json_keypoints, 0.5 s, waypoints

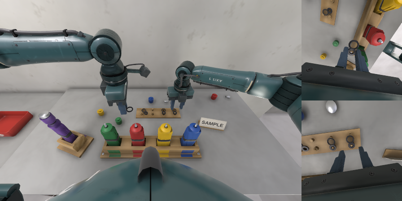R 490 -136 71, -1 0 -100, 10 -99 0, 38. L 368 97 202, 0 0 -100, -100 -10 0, 20. Base. Head 0 45. Camera 111 0 498, 71 0 -71, 0 -100 0
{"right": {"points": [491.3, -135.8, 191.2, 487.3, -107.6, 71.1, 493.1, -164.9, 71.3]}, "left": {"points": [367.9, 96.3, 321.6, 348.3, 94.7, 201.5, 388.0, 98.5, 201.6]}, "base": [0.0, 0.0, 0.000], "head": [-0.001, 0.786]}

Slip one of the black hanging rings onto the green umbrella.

{"right": {"points": [491.5, -136.0, 178.5, 488.2, -107.5, 58.4, 493.9, -164.9, 58.5]}, "left": {"points": [309.8, 147.8, 340.2, 300.1, 151.8, 220.2, 319.2, 145.1, 220.1]}, "base": [-0.9, -0.8, 0.001], "head": [-0.008, 0.786]}
